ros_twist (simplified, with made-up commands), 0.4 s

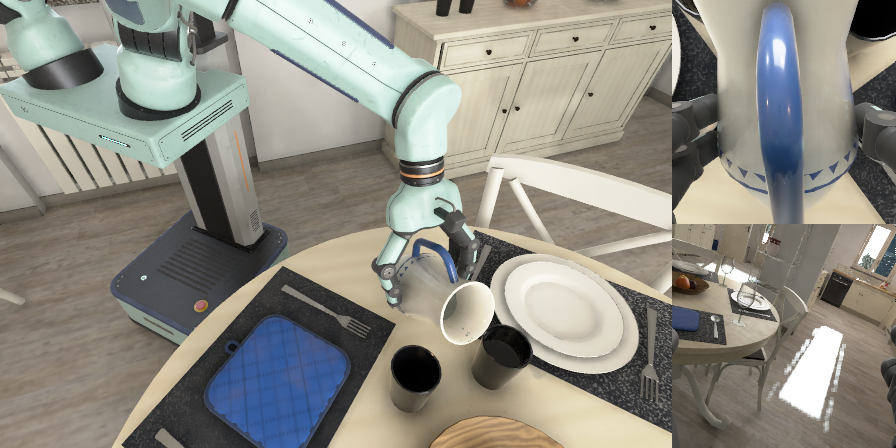R 469 -19 359, 43 90 -7, 87 -39 29, 152, tips 0 -92 177, 15 90 178, -15 90 178. L 210 842 128, 21 26 -94, 79 -62 0, 93, tips 0 60 176, 15 -52 178, -15 -57 178. Camera 592 874 620, -63 -32 -71, -45 89 0

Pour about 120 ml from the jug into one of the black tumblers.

right_twist: {linear: {x: 0.000, y: 0.000, z: 0.000}, angular: {x: 0.00, y: 0.00, z: 0.00}}
right_gripper: {position: 0.152}
right_thumb: {thumb_x: 0.000, thumb_y: 0.000, thumb_z: 0.000}
right_index: {index_x: 0.000, index_y: 0.000, index_z: 0.000}
right_middle: {middle_x: 0.000, middle_y: 0.000, middle_z: 0.000}
left_twist: {linear: {x: 0.113, y: -0.120, z: 0.004}, angular: {x: -0.13, y: 0.09, z: 0.00}}
left_gripper: {position: 0.078}
left_thumb: {thumb_x: 0.000, thumb_y: 0.000, thumb_z: 0.000}
left_index: {index_x: 0.000, index_y: 0.000, index_z: 0.000}
left_middle: {middle_x: 0.000, middle_y: 0.000, middle_z: 0.000}
